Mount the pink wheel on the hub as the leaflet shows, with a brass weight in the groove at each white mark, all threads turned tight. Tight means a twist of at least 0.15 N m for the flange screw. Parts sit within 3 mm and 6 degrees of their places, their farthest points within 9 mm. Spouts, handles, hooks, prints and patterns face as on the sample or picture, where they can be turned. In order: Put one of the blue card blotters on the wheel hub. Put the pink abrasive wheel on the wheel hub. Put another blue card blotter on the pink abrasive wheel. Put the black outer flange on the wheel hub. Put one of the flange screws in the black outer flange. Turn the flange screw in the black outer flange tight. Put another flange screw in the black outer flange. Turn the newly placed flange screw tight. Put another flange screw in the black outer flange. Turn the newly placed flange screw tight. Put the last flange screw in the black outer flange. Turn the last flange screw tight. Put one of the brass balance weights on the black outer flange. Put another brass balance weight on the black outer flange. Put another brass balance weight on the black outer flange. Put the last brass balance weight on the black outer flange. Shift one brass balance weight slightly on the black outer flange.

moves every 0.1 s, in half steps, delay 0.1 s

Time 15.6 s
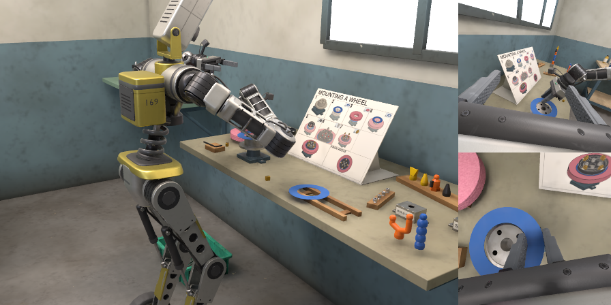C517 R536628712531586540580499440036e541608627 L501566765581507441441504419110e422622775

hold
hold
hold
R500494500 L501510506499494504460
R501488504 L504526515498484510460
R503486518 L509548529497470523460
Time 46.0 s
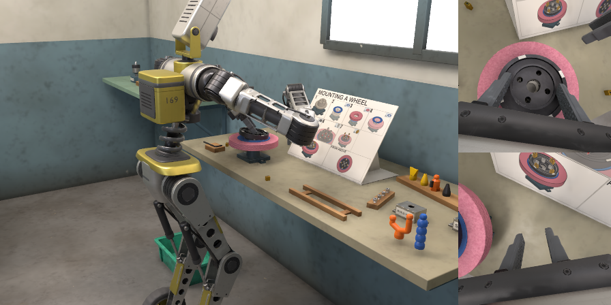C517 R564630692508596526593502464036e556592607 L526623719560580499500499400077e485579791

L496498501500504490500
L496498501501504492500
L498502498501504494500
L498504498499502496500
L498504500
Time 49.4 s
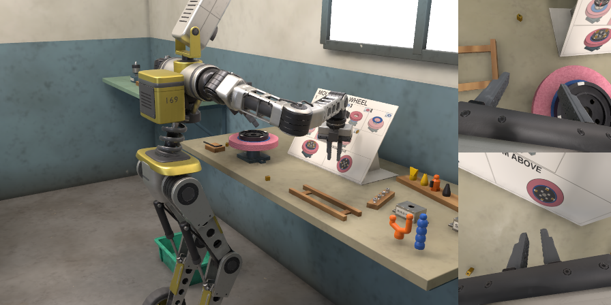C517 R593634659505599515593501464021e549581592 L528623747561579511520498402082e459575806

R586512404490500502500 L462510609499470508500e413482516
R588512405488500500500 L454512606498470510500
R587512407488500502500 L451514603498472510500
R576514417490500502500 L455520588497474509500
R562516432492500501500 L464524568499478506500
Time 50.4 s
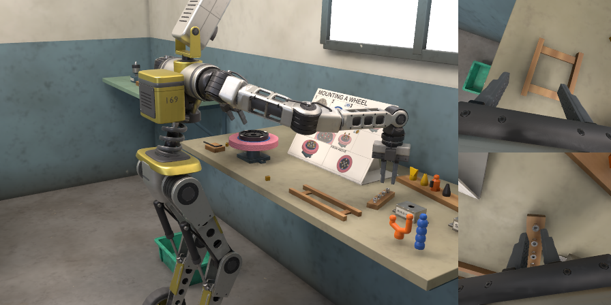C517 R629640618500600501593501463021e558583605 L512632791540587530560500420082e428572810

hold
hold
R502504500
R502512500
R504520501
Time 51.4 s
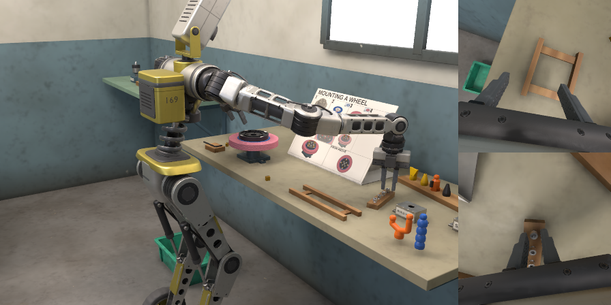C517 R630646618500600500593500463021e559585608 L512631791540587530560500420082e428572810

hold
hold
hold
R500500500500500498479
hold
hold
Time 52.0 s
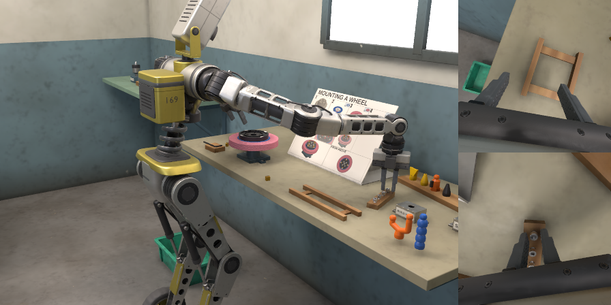C517 R630647618501600500593500463019e559585607 L512631791540587530560500420082e428572810

hold
hold
R500496500
R498486502498498502500
R493466507498488500500
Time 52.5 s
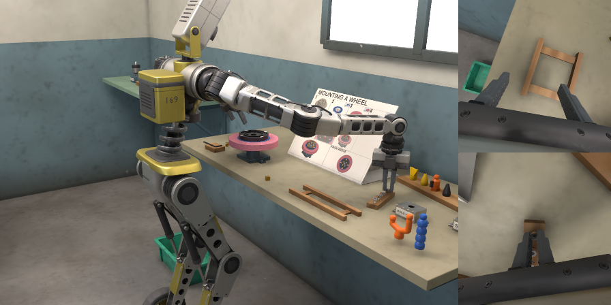C517 R630646618501600500593499463011e559585607 L512631791540587530560500420082e428572810

R486446514500474500500
R473424522500454500500
R463410532500436502500
R452408544500424502500
R443416551500416502500
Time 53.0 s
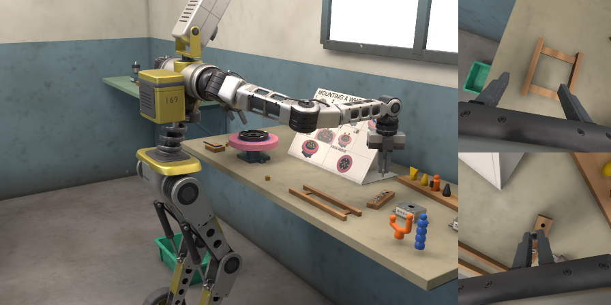C517 R625630623501600499600499495011e556580600 L512631791540587530560500420082e428572810

R431438561500414502500
R420462571500414502500
R411484581500412502500
R406498586500412502500
R404502586500412502500
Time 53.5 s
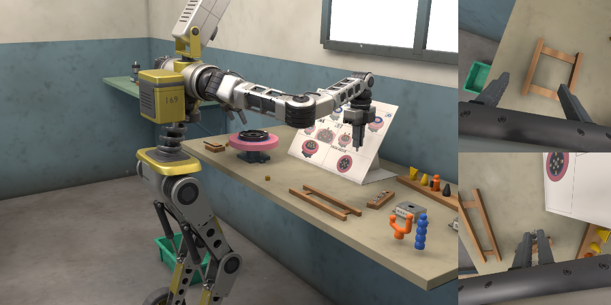C517 R606615641501600499573500569011e552575594 L512631791540587530560500420082e428572810

R404502586500414502500
R404502588501414504500
R404504588501412504500
R404502588500412502500
R404500588500414500500e533510558
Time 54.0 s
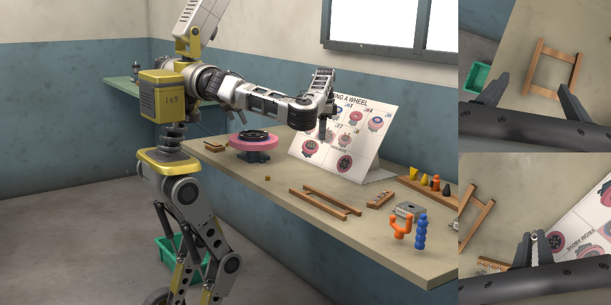C517 R580616664501600500499500600011e555579599 L512631791540587530560500420082e428572810

R404500586500414500500e537492567
R404500586500414502500e540478575
R406502586500414502500e539472591
R406500586500414502500e533482606
R404500586500414502500e526480615
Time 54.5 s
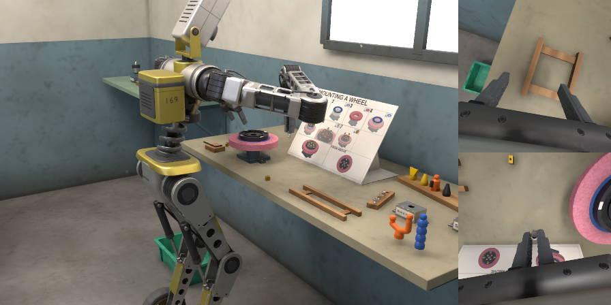C517 R554616688501600499426501567011e566577619 L512632791540587530560500420082e428572810

R404502586500414502500e516480625
R408502585500414502500
R412504583500416502500
R422512571502424500500
R434520557502436500500
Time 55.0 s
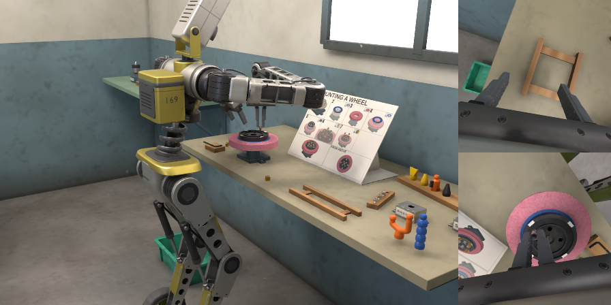C517 R529616711500600499400500492011e569574653 L512631791540587530560501420082e428572810

R455522537500454502500
R477518522500472502500
R491510509502486500500
hold
hold
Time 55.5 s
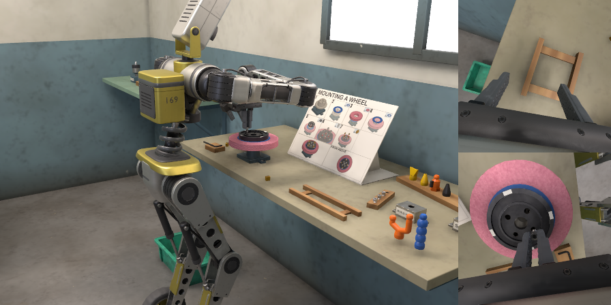C517 R518621720500600500411500455011e565576666 L512631791540587530560500420082e428572810

hold
hold
R502502500
R502504500
R502508500
R502510500
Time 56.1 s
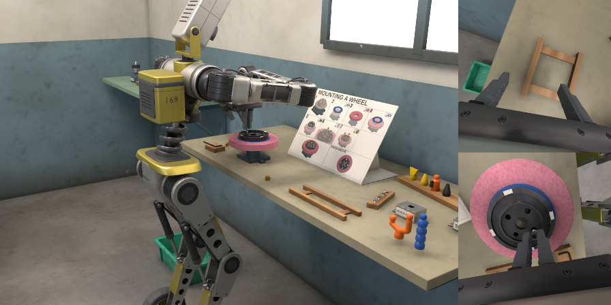C517 R518621720501600500411501455011e565576666 L512631791540587530560500420082e428572810

R502512500
R500512502
R500510502
R500508500
R500506500
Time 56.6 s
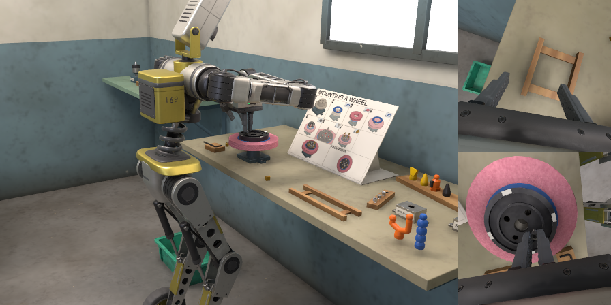C517 R519625720501600500411501455011e565578666 L512631791540587530560500420082e428572810

R500504500
hold
hold
R500500498500550500500
R500500498500598500500
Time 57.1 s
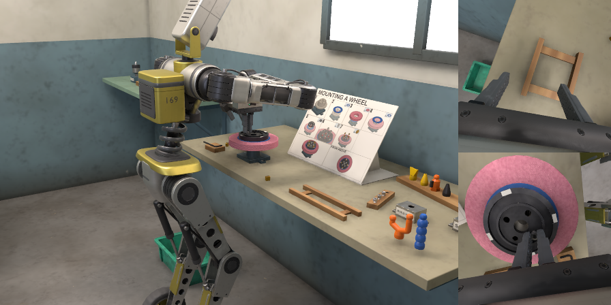C517 R519625720501600500409501459011e565578665 L512631791540587530560500420082e428572810

R500502498500616500500
R500502498500618500500
R498502498500618500500e502494500
R498502498500618502500
R498502498500618502500e502498498
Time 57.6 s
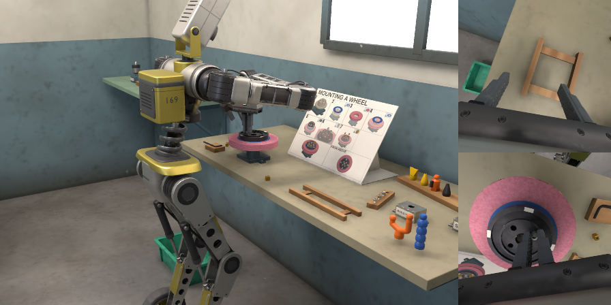C517 R519625720501600500421501562011e564579666 L512631791540587530560500420082e428572810

R498502498500618500500
R498502500500618500500
R498502500500618500500
R498502500502618500500e502490500
R498502500502618500500
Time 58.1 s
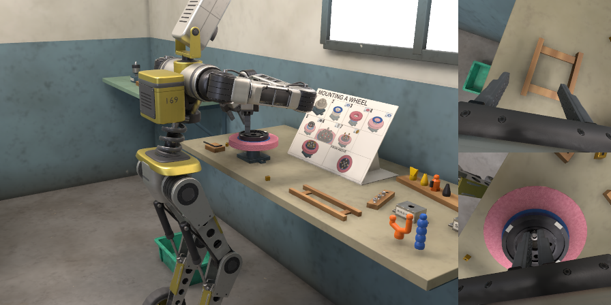C517 R519625720501600499509500600011e564580666 L512631791540587530560500420082e428572810

R498502500502618500500
R498500500502618502500
R498500500502618502500
R498500500500618500500e500502500
R498500500500618500500e502484502
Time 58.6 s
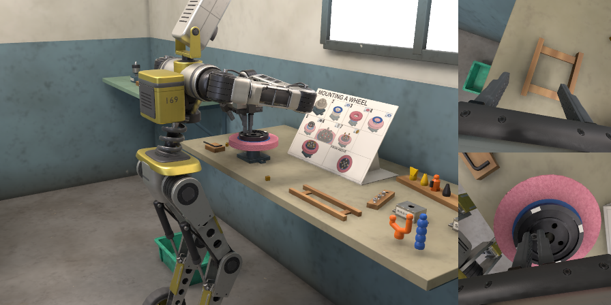C517 R519625720500600500597500526011e564581665 L512631791540587530560500420082e428572810

R498500502500618500500
R498500502500618500500
R500500502502618500500
R500500500502618500500e500508498
R500500500502620500500e502490500
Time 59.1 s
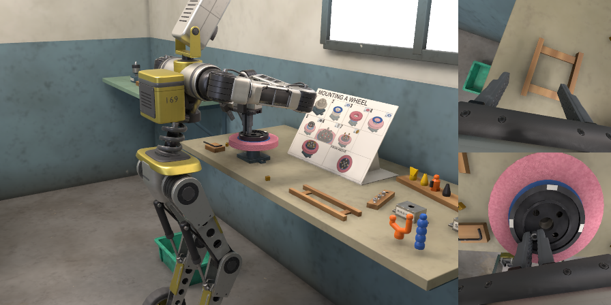C517 R519625720500600500575499433011e564581665 L512631791540587530560500420082e428572810

R500500500500618500500e502482502
R500500500500618500500
R500500500500618500500
R500500500500610500500
R500500500500568500500
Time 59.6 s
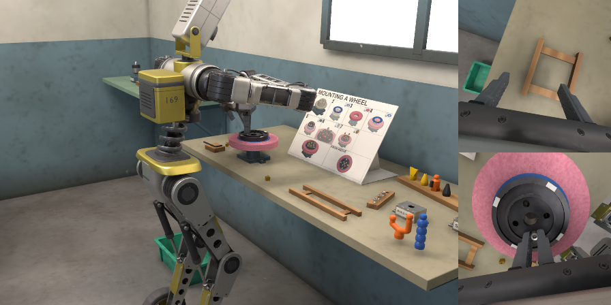C517 R519625720500600500473500404011e564580665 L512631791540587530560500420082e428572810

R500500500500524500500
hold
hold
R500500500500452500510
R500500498500402500500
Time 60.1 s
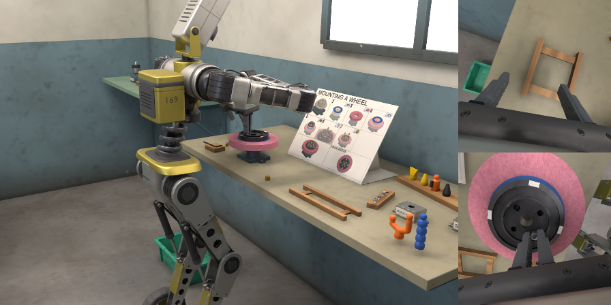C517 R519625720500600500449500414011e564581665 L512631791540587530560500420082e428572810

R500500498500382500500
R498500500500380500500
R498500500500380500500
R500502500500382500500
R500502500500382500500
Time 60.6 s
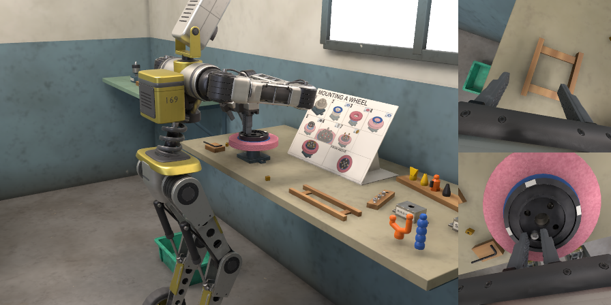C517 R518626720500600500544500410021e565578665 L512631791540587530560500420082e428572810

R500500500500380500500
R500500500500380500500
R500500498500380500500
R500500500500380500500
R500500500500382500500
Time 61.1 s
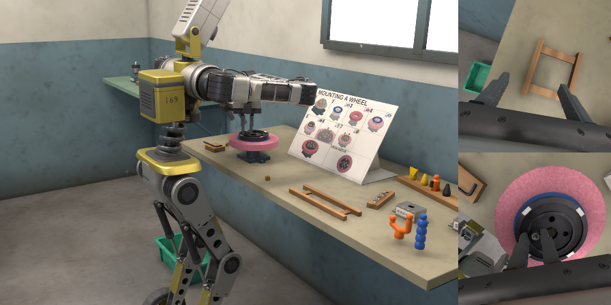C517 R518626720500600500599500512021e565575665 L512631791540587530560500420082e428572810

R500500500500382500500
R500500500498380500500
R500500500498380500500
R500500500500380500500
R500500500500380500500
